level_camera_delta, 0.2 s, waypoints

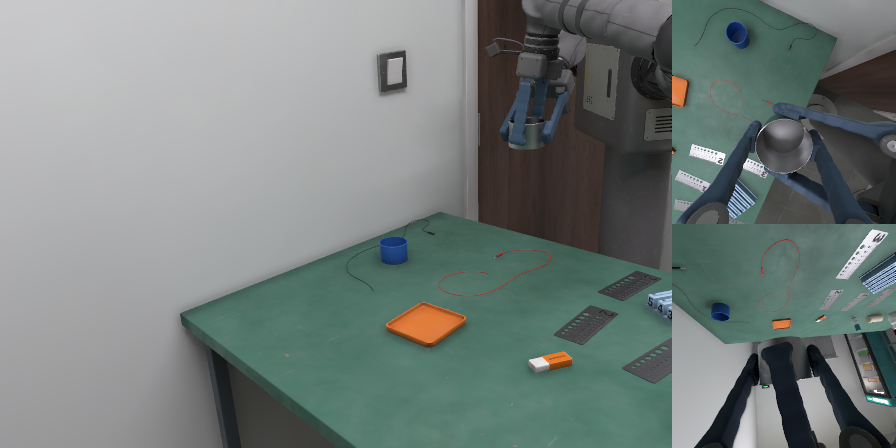R 368 277 1222, -49 59 -64, 79 0 -61, 70. L 368 277 1224, -11 99 9, 61 0 79, 70. Camera 535, -3 34 94, 100 8 0

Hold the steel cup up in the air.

R499500501500500500490 L500500500500500500490
